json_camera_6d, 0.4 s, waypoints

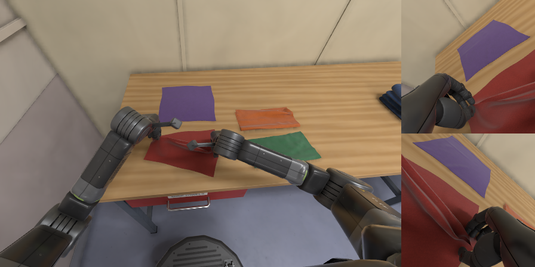R 58 71 686, -1 63 78, -3 -78 62, 26, tips 16 29 123, 21 68 125, 4 72 125, -13 70 121, -28 72 109. L -159 12 623, -1 59 80, 10 80 -59, 0, tips 17 -45 122, 22 -59 126, 4 -58 124, -13 -54 122, -28 -56 109. Base. Head -6 49. Camera 1388, 0 -64 -77
{"right": {"position": [0.058, 0.071, 0.686], "rotation": [-0.999, 0.022, -0.025, -0.033, -0.780, 0.625], "gripper": 0.026, "thumb": [0.016, 0.029, 0.123], "index": [0.021, 0.068, 0.125], "middle": [0.004, 0.072, 0.125], "ring": [-0.013, 0.070, 0.121], "little": [-0.028, 0.072, 0.109]}, "left": {"position": [-0.159, 0.012, 0.623], "rotation": [0.995, -0.076, 0.066, 0.101, 0.800, -0.591], "gripper": 0.000, "thumb": [0.017, -0.045, 0.122], "index": [0.022, -0.059, 0.126], "middle": [0.004, -0.058, 0.124], "ring": [-0.013, -0.054, 0.122], "little": [-0.028, -0.056, 0.109]}, "base": [0.000, 0.000, 0.000], "head": [-0.100, 0.849]}

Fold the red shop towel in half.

{"right": {"position": [0.058, 0.073, 0.690], "rotation": [-0.999, 0.023, -0.023, -0.032, -0.782, 0.622], "gripper": 0.032, "thumb": [0.015, 0.022, 0.124], "index": [0.021, 0.072, 0.126], "middle": [0.004, 0.072, 0.126], "ring": [-0.013, 0.072, 0.122], "little": [-0.028, 0.073, 0.109]}, "left": {"position": [-0.159, 0.012, 0.624], "rotation": [0.995, -0.076, 0.066, 0.101, 0.800, -0.592], "gripper": 0.000, "thumb": [0.018, -0.061, 0.115], "index": [0.020, -0.047, 0.121], "middle": [0.004, -0.054, 0.122], "ring": [-0.013, -0.053, 0.122], "little": [-0.027, -0.056, 0.109]}, "base": [0.000, 0.000, 0.000], "head": [-0.100, 0.848]}
